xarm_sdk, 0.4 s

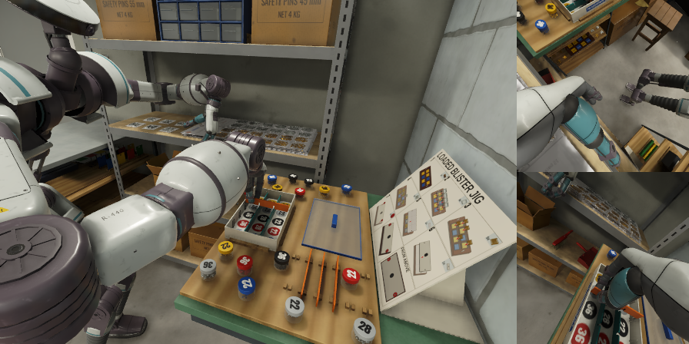R 653 -29 913, 2 5 -100, 34 94 6, 0, tips 21 49 153, 34 66 155, 8 66 155. L 383 348 984, -73 14 -67, -51 53 67, 119, tips 21 14 152, 30 -130 154, 6 -130 154. Base. Camera 645 -735 1352, 3 90 -44, 100 -2 4
right.set_servo_cartesian([652.9, -28.9, 913.0, 176.7, -0.2, 160.1])
right.set_gripper_position(0)
right.move_thumb(21.1, 48.9, 152.7)
right.move_index(33.5, 66.5, 154.6)
right.move_middle(8.2, 66.5, 154.7)
left.set_servo_cartesian([383.0, 347.8, 984.0, 134.6, -18.5, -118.3])
left.set_gripper_position(850)
left.move_thumb(21.4, 13.5, 151.9)
left.move_index(29.9, -129.6, 153.6)
left.move_middle(5.8, -130.1, 154.5)
base.move(0.0, 0.0, 0.0)

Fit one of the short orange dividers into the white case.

right.set_servo_cartesian([652.2, -29.4, 899.3, 176.5, 0.7, 160.6])
right.move_thumb(23.4, 70.7, 143.8)
right.move_index(31.0, 56.3, 150.6)
right.move_middle(7.5, 55.5, 148.9)
left.set_servo_cartesian([382.6, 347.9, 984.1, 134.6, -18.5, -118.3])
base.move(0.0, -0.1, 0.0)
